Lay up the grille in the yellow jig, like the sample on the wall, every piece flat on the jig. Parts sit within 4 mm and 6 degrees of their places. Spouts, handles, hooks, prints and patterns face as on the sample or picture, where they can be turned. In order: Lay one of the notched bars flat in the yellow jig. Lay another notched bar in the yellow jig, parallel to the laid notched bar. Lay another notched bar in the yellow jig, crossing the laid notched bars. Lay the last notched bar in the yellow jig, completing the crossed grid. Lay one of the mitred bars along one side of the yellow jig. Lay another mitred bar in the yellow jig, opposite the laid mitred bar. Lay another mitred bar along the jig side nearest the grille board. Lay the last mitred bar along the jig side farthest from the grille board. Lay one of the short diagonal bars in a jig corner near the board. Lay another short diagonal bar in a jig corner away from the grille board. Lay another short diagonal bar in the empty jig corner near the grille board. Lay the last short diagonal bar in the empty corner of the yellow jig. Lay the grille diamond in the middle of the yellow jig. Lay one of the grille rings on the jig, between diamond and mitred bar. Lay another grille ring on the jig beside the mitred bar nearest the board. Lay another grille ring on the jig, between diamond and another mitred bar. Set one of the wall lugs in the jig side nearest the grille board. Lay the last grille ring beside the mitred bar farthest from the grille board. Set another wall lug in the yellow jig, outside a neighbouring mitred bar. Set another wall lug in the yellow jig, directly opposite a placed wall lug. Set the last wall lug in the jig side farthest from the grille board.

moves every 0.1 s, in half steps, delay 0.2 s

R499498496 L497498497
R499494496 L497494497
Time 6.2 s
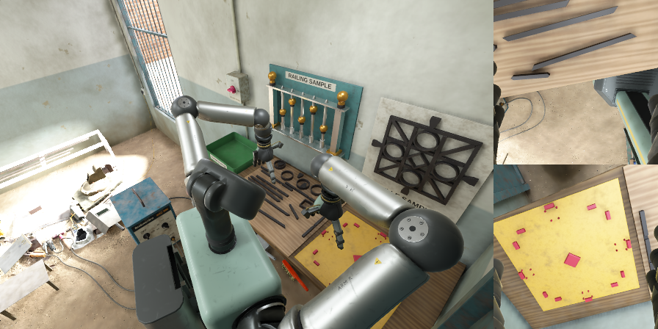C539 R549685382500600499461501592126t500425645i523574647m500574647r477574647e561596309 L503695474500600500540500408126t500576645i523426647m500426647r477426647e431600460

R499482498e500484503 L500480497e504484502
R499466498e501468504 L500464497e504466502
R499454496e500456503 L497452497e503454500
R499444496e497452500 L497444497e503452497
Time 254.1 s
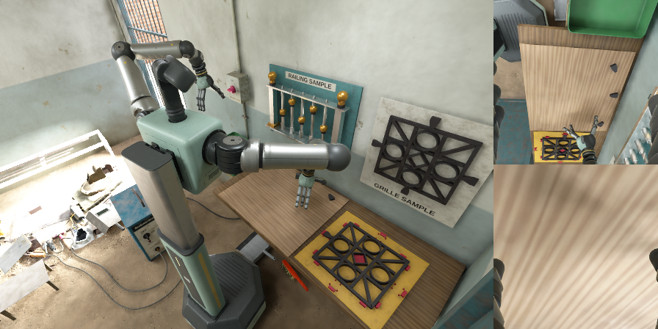C539 R550748485493600501467498405126t500425645i523601631m500573647r477603629e561637418 L438644569517598494574491567126t500576645i523426647m500426647r477426647e352567549

R439498606499506497500
R439498606499506497500
R439498606498506496500
R439498606499506494500
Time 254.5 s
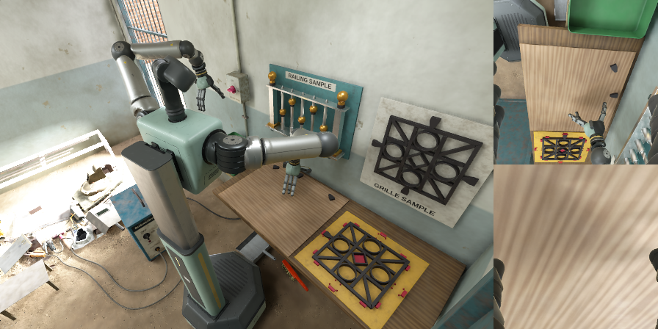C539 R538748508496600500463499407126t500425645i523601631m500573647r477603629e557640442 L438645569518598494574491567126t500576645i523426647m500426647r477426647e352567549

R439500606500506496500
R442502601499506497500
R447506589499504497500
R455508576500504496500
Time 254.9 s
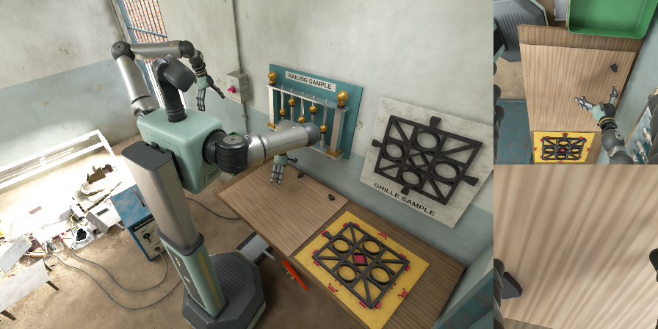C539 R525749531499600499459499409126t500425645i523601631m500573647r477603629e546643466 L438645569518598494574491567126t500576645i523426647m500426647r477426647e351567549

R467512557
R478514538501502498500
R489516517
R498516503
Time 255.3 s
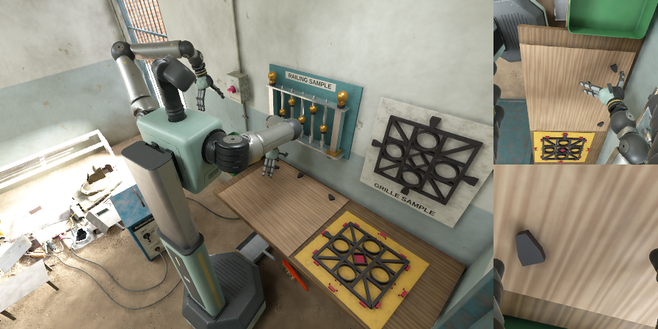C539 R516751547501600498456499410126t500425645i523601631m500573647r477603629e532646482 L438645569518598494574491567126t500576645i523426647m500426647r477426647e351567549

R502510497
hold
hold
R499498497
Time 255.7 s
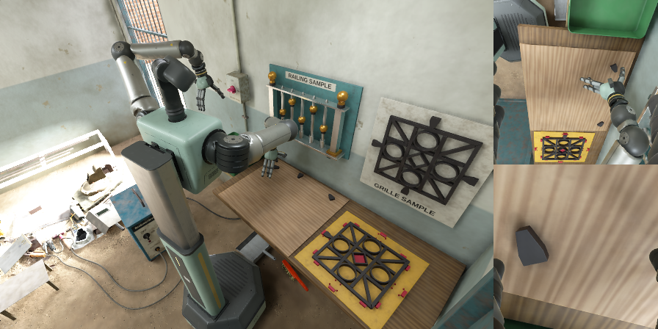C539 R515754549501600499456499410126t500425645i523601631m500573647r477603629e528648485 L438645569518598494574491567126t500576645i523426647m500426647r477426647e351567549

hold
hold
R500498496
R503500495
R503500495
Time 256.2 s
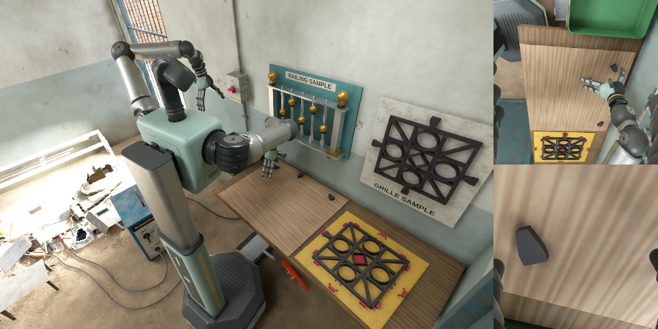C539 R515754549501600499456500410126t500425645i523601630m500573647r477603629e528648485 L438645569518598494574491567126t500576645i523426647m500426647r477426647e351567549

hold
hold
R500506496
R500516496
